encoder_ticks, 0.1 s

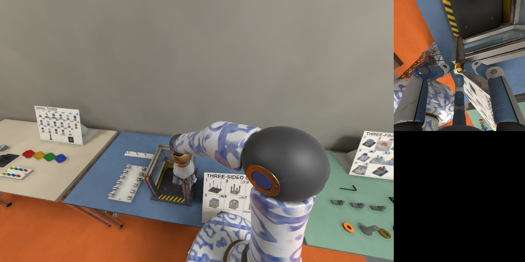R joints -37 13 11 120 -4 49 96, 314 267 260, 0 -1 -100, 69 -72 1, 20, tips 0 -18 147, 15 9 146, -16 9 146. Torso joints 581. Base. Camera 22 164 852, 73 12 -67, 16 -99 0
1631,2191,2174,3412,2006,2601,3145,20,0,-18,147,15,9,146,-16,9,146,581,0,0,2048

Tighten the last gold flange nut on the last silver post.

1674,2190,2222,3416,1996,2598,2825,20,0,-18,146,15,8,146,-16,9,146,581,0,0,2048
